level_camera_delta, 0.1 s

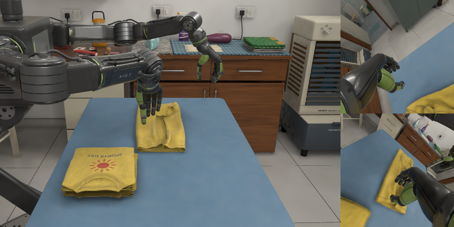R -74 411 997, -1 100 2, -2 -2 100, 41, tips 15 19 124, 21 75 125, 4 75 125, -12 75 121, -28 77 109. L 149 372 1296, -18 98 0, -98 -18 -3, 40, tips 15 -19 125, 21 -74 125, 4 -75 125, -12 -75 122, -28 -77 110. Base. Camera 517, 1 37 93, 100 -2 0

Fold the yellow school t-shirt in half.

R500502500500500500505t500497500i500503500m500503500r500503500l500502500 L495500489499506499505t500503500i500497500m500498500r500497500l500498500
